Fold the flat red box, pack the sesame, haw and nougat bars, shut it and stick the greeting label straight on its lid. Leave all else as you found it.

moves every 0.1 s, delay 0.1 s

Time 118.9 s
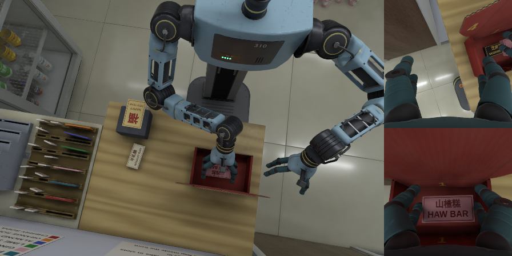C578 R523744258490578438401499516090t519447631i519553631m481554631r481446631e467726332 L578726255477589461411497546112t519566631i519434631m481434631r481566632e652691319

R503541498
R499531500m500491501r500510500e498503507
R498517501
R498508501500500500500
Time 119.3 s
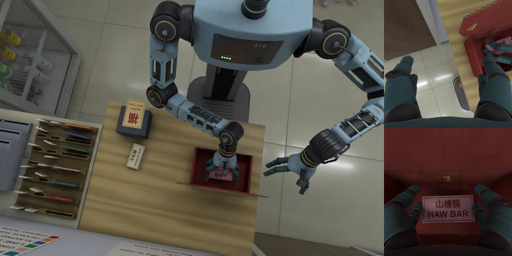C578 R525756257490578438401500516090t519447631i519553631m481554631r481446631e469729334 L578726255477589461411497546112t519566631i519434631m481434631r481566632e652691319

Rm500490501
Rr500510501
hold
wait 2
Rm500489501
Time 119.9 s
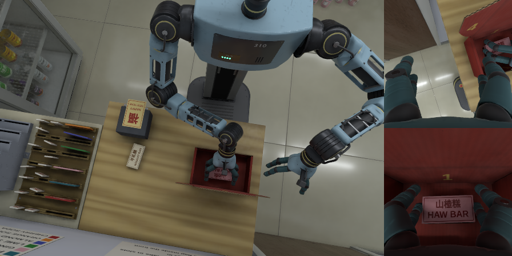C578 R525758257490578438401500515090t519447631i519553631m481554631r481446630e469728335 L578726255477589461411497546112t519566631i519434631m481434631r481566632e652691319

Rm500489500r500511502 L498499501
hold
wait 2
Rt500494500i500506500m500495502r500506503
Rt500492500i500508500m500499503r500502503
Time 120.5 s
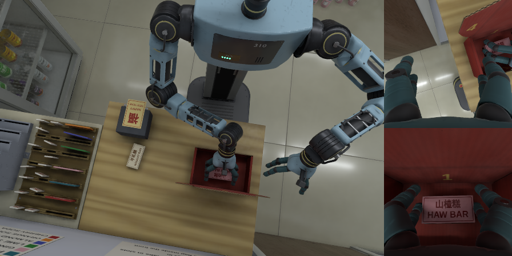C578 R524758257490578438401500515090t519447631i519553631m481554630r481446631e468728335 L578726255477589461411497546112t519566631i519434631m481434631r481566632e652691319

Rm500500503r500501503
R498500501m500501503r500500502
Rm500501501r500500501
Rm500502500r500499500
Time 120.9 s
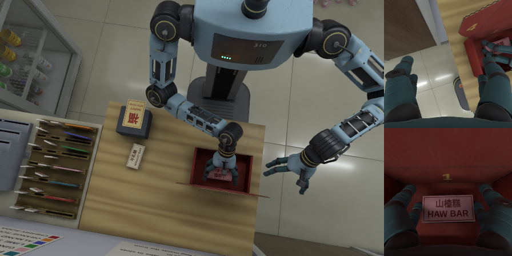C578 R524758257490578438401500515106t519439631i519561631m481556633r481444633e468728335 L578726255477589461411497546112t519566631i519434631m481434631r481566632e652691319

R499495501m500503499r500499500
R497474503m500504498r500499499
R494451506r500498499e498494489
R481445509r500497499e488493492
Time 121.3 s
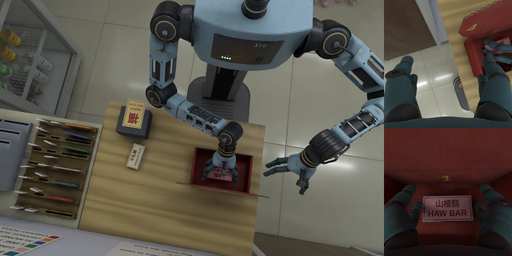C578 R524753257490578438401500515106t519439631i519561631m481559632r481442633e468728334 L578726255477589461411497546112t519566631i519434631m481434631r481566632e652691319

R466455512r500497499e476494499
R447474515m500501500r500498499e460496514
R433487518e448495527
R425496519500501500500e441492536
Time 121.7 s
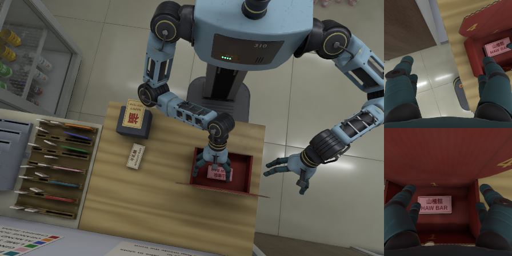C578 R509739262491578438401500515106t519439631i519561631m481561631r481439632e456726337 L578726255477589461411497546112t519566631i519434631m481434631r481566632e652691319

R422499518501502500500e441486541
R423503517502503500500e444481543
R424507516503504500500e448475545
R425514516503505500500e452471546
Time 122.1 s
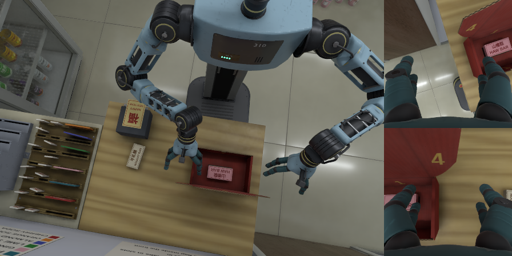C578 R486739267490579439401501517106t519439631i519561631m481561631r481439631e441723348 L577725255477589461411497546112t519566631i519434631m481434631r481566632e652691319

R426519517504505500500e456465546
R426522518504506500500e461460544
R427522518504506500500e466454540
R428522518504506500500e470449534
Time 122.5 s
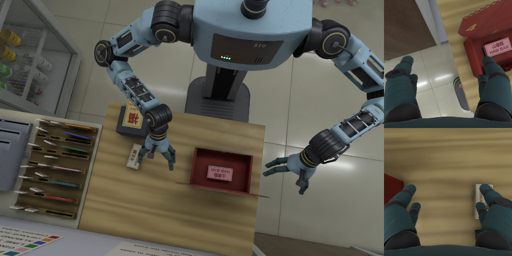C578 R460746273487582443403501523106t519439631i519561631m481561631r481439631e425711364 L577725255477589461411497546112t519566631i519434631m481434631r481566632e652691319

R432521517504505500500
R452514512
R476507507
hold
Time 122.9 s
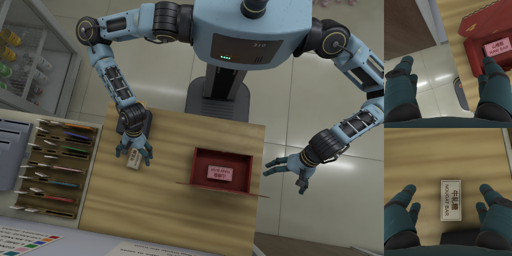C578 R439753278485584447404501528106t519439631i519561631m481561631r481439631e416694375 L577725255477589461411497546112t519566631i519434631m481434631r481566632e652691319

R500500502
hold
R500501501t500506500i500494500m500494500r500505500
R499508498500501500500t500512500i500488500m500488500r500511500
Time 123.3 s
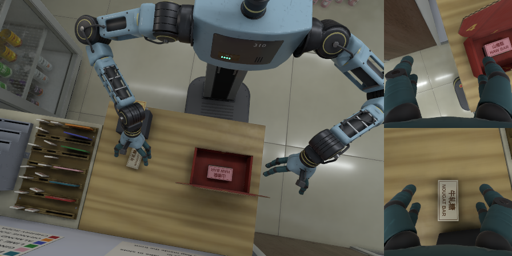C578 R439753278485584448404500528106t519439631i519561631m481561631r481439631e415693375 L577726255477589461411497546112t519566631i519434631m481434631r481566632e652691319

R499516495t500512500i500488500r500511500
R499522493t500511500i500489500m500489500r500511500
R499523493t500510500i500489500m500489500r500511500
R500516496t500505500i500495500m500496500
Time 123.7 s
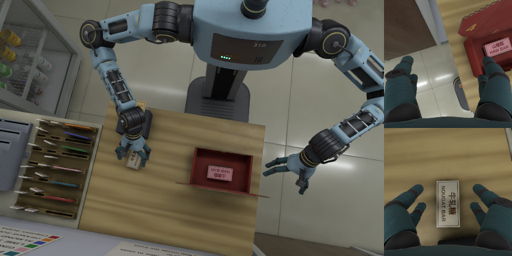C578 R438759276484584448404500529079t519453631i519548631m481549631r481451631e417698374 L577725255477589461411497546112t519566631i519434631m481434631r481566632e652691319

R500508498t500505500i500496500m500496500r500504500
R501501500500500500500t500501500i500499500m500500499r500499500
R500500501t500505500i500492500m500492500r500506500
R500499501t500501500i500498500m500497500r500502500
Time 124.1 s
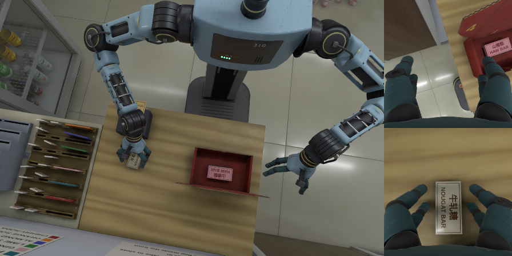C578 R438762275484584448404500529068t519458631i519543631m481543631r481457632e419702374 L577725255477589461411497546112t519566631i519434631m481434631r481566632e652691319

Rt500505500i500493500m500493500r500507500
Rt500509500i500492500m500491500r500507500
Rt500511500i500489500m500489500r500511500
Rt500506499i500491499m500491499r500509499
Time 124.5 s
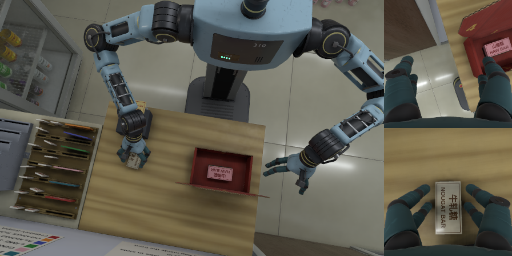C578 R438762275484584448404500529055t519465631i519536631m481536631r481463632e419702374 L577725255477589461411497546112t519566631i519434631m481434631r481566632e652691319

Rt500515496i500476494m500476494r500524494
Rt500503499i500496499m500496499r500504499
Rt500509499i500487497m500484497r500516497
Rt500495502i500509502m500499500r500501500
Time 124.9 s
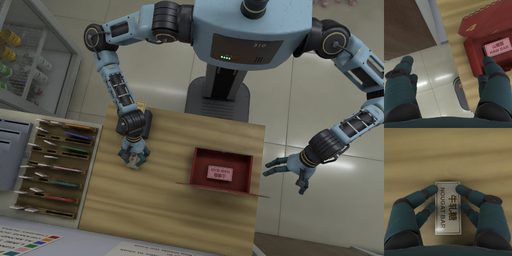C578 R438762275484584448404500529029t519476629i519521629m481530631r481470631e419702374 L577725255477589461411497546112t519566631i519434631m481434631r481566632e652691319

R501497502m500499501
R502483506i500509502r500502500
R505470509500498500500e488474502
R514466508500491500500m500497500
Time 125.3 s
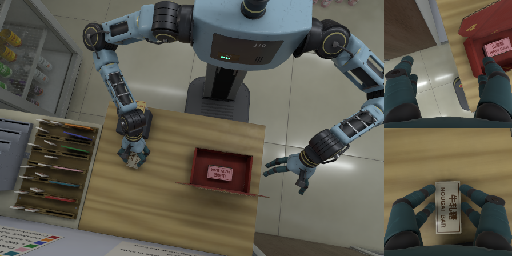C578 R438757276485584448404500529040t519472631i519528631m481531632r481469631e417698374 L577726255477589461411497546112t519566631i519434631m481434631r481566632e652691319

R524471504500480500500r500503500
R539477497500466500500m500496499r500504500
R552481492501453500500m500495499
R560482488501446500500
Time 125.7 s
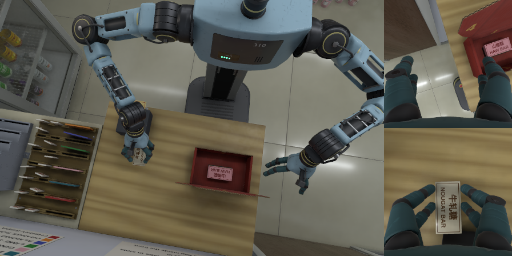C578 R450749276502584446400500496041t519471631i519529631m481531632r481469631e414690372 L577725255477589461411497546112t519566631i519434631m481434631r481566632e652691319

R562481487500443499500m500495499r500505499
R563481486500442499500m500495499
R565481486499441498500m500494499r500506499
R568482486499441498500
